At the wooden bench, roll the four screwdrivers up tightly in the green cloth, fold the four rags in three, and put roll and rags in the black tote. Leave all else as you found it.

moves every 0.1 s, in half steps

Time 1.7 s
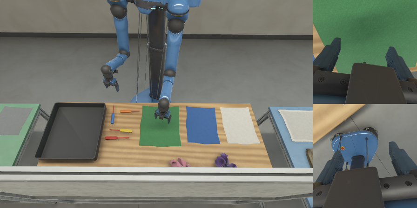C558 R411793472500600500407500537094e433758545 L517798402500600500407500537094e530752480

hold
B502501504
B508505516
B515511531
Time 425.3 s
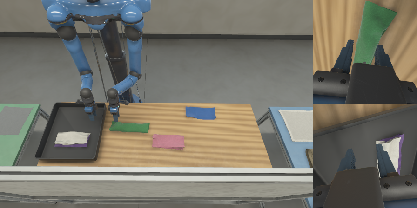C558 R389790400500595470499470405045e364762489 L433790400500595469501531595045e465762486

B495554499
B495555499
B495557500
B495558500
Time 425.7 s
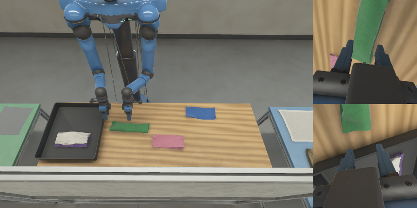C558 R413790403500595470499470405045e388762491 L457790402500595469501531595045e489762489

B495559499
B494560499
B494560500
B494561500
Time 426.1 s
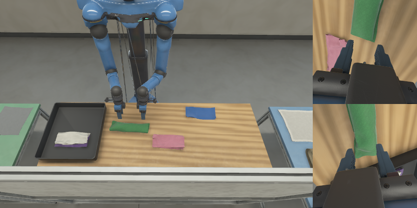C558 R440790405500595470499470405045e415762494 L484790405499595469501531595045e515762491

B495561499
B495561499
B494561500
B494561500
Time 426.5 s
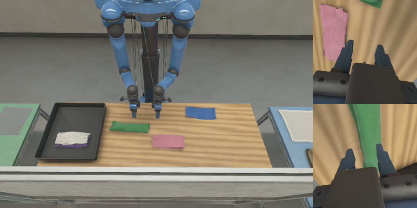C558 R467790408500595470499470405045e442762496 L511790407499595469501531595045e542762494

B494560499
B495560499
B495559500
B495558500
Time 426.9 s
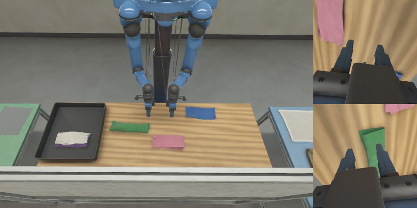C558 R493790411500595469499469405045e468762499 L537790410499595469501531595045e569762496

B495556499
B495554499
B495553500
B495551500
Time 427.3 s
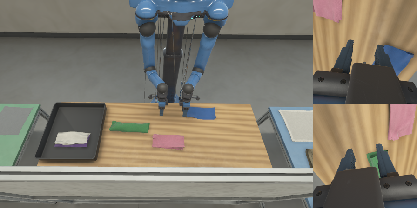C558 R517790413500595470499470405045e493762501 L561790412499595469502531595045e593762498

B495550500
B495548499
B496546499
B496543500
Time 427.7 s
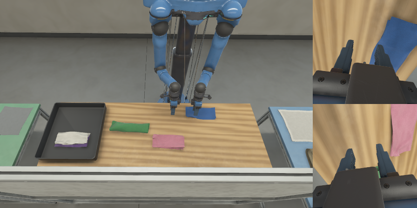C558 R538790415500595470499470405045e514762504 L582790414499595469502531595045e614762500

B496540500
B497537500
B497535500
B497532500
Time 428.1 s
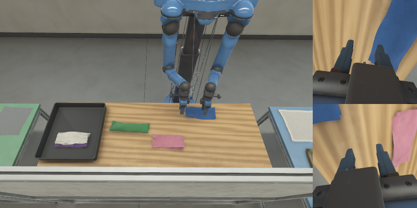C558 R555790416500595470499470405045e531762505 L599790416499595469502531595045e631762502

B497529499
B498526499
B498523500
B498520500
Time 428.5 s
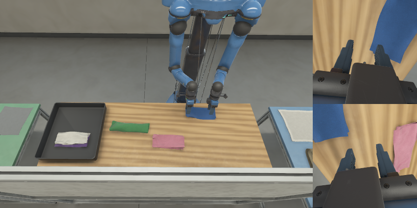C558 R567790418500595470498470405045e542762506 L611790417499595469502531595045e643762503

B498517500
B499513500
B499509500
B499506500
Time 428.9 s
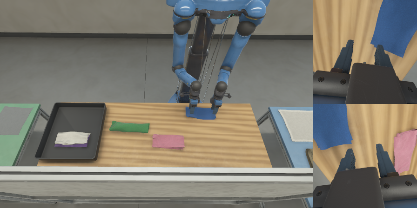C558 R573790418500595470498470405045e548762507 L617790417499595469502531595045e649762504

hold
hold
hold
hold
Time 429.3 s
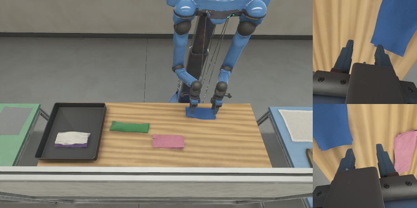C558 R573790418500595470498470405045e549762507 L617790418499595469502531595045e650762504

hold
hold
R504512504504500500500 L504512502504500500500
R508528506510500500505 L506528506510500500504
